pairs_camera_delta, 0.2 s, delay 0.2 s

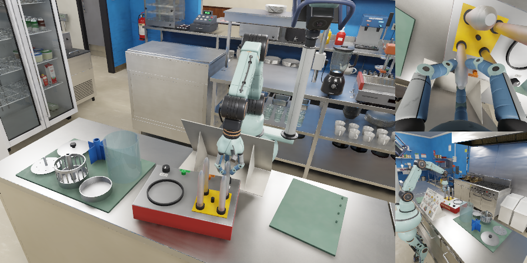R 110 141 1018, -3 86 50, -88 -26 40, 17, tips 0 -16 146, 15 8 146, -15 9 146. Base. Camera 852, 3 -86 -50

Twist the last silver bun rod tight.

position x=-2 y=-1 z=+0 rotation rx=-1.7 ry=+45.4 rz=+26.5 grip=-15 thumb thumb_x=+0 thumb_y=+21 thumb_z=-11 index index_x=-26 index_y=-11 index_z=-17 middle middle_x=+25 middle_y=-15 middle_z=-17 | base forward=+0 left=+0 turn_left=+0.0
